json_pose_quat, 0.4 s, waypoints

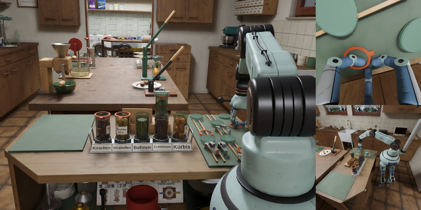R -442 -536 8, -1 0 -100, -94 -34 1, 17, tips 0 -17 132, 14 8 132, -14 8 132. Base. Camera 407 341 465, -42 -86 -30, -90 43 3
{"arm": {"position": [-0.442, -0.536, 0.008], "rotation": [0.004, 0.817, -0.577, -0.001], "gripper": 0.017, "thumb": [0.000, -0.017, 0.132], "index": [0.014, 0.008, 0.132], "middle": [-0.014, 0.008, 0.132]}, "base": [0.000, 0.000, 0.000]}

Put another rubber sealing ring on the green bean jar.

{"arm": {"position": [-0.442, -0.536, 0.009], "rotation": [0.005, 0.817, -0.576, -0.001], "gripper": 0.007, "thumb": [0.000, -0.011, 0.132], "index": [0.010, 0.006, 0.132], "middle": [-0.010, 0.006, 0.132]}}
